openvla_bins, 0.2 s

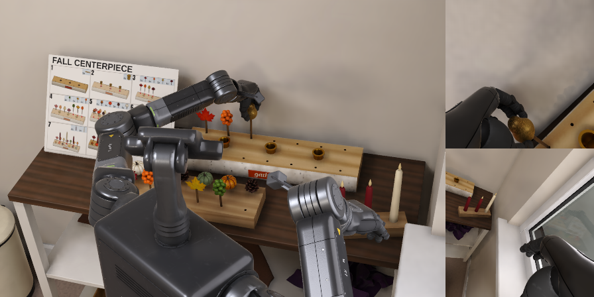R 218 177 1321, 6 77 64, 72 -47 51, 96, tips 15 -12 123, 21 106 124, 4 106 125, -13 107 122, -28 104 102. L 81 -108 2155, 14 64 75, -44 72 -54, 30, tips 15 -23 124, 24 -68 126, 6 -68 125, -10 -42 56, -22 -42 51. Base. Camera 1446, -6 -77 -63

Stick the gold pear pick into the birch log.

128 128 128 128 128 128 255 128 128 128 128 128 128 128 128 128 128 128 128 128 128 128 128 131 131 128 128 128 40 128 128 128 128 128 128 128 128 128 128 128 128 128 128 128 128 128 128
